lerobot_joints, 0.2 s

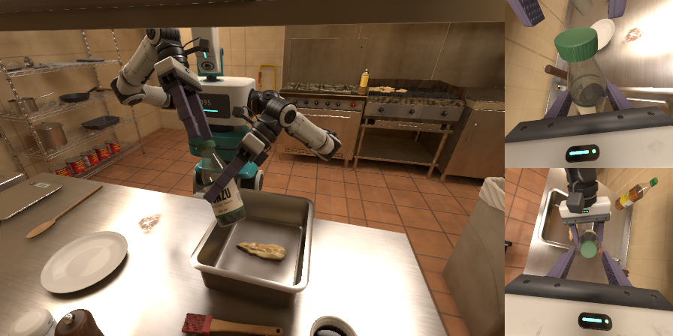R joints 105 -8 -59 60 -102 89 151, 531 171 334, 35 45 -82, 91 4 41, 66. L joints 61 52 -33 100 -98 77 -49, 591 218 206, 54 -51 -66, -83 -25 -49, 71. Torso joints 371. Camera 1013 435 536, -84 -24 -49, -27 96 -1
{"right_j1.pos": 105.4, "right_j2.pos": -8.1, "right_j3.pos": -59.1, "right_j4.pos": 59.5, "right_j5.pos": -101.7, "right_j6.pos": 89.0, "right_j7.pos": 150.5, "right_grip.pos": 52, "left_j1.pos": 60.8, "left_j2.pos": 51.5, "left_j3.pos": -33.0, "left_j4.pos": 99.8, "left_j5.pos": -98.0, "left_j6.pos": 76.5, "left_j7.pos": -48.7, "left_grip.pos": 55, "t1.pos": 371.1}

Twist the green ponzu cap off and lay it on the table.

{"right_j1.pos": 103.9, "right_j2.pos": -9.1, "right_j3.pos": -60.3, "right_j4.pos": 58.4, "right_j5.pos": -102.8, "right_j6.pos": 87.0, "right_j7.pos": 149.9, "right_grip.pos": 52, "left_j1.pos": 60.9, "left_j2.pos": 51.6, "left_j3.pos": -33.0, "left_j4.pos": 100.0, "left_j5.pos": -98.1, "left_j6.pos": 76.6, "left_j7.pos": -48.6, "left_grip.pos": 47, "t1.pos": 371.2}
